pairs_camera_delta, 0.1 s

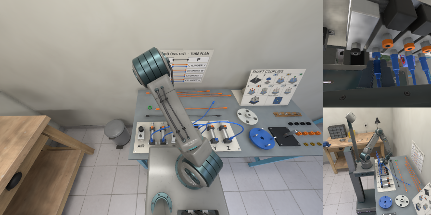R 121 172 701, 32 93 17, 90 -36 25, 12. Base. Head 0 54. Camera 760, 0 -58 -81

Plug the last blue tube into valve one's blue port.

position x=+0 y=+7 z=+9 rotation rx=+0.4 ry=-0.1 rz=+0.0 grip=-12 | base forward=+0 left=+0 turn_left=+0.0
